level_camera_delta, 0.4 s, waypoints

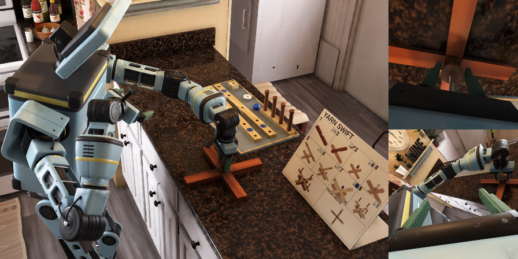R -181 798 1270, 30 40 86, 80 38 -46, 110. L 123 1155 1404, -1 100 2, -34 -2 94, 53. Base. Camera 1209, 0 58 82, 100 -1 0

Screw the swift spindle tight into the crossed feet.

R500500500500500500500 L500499499500396498500 B500500500
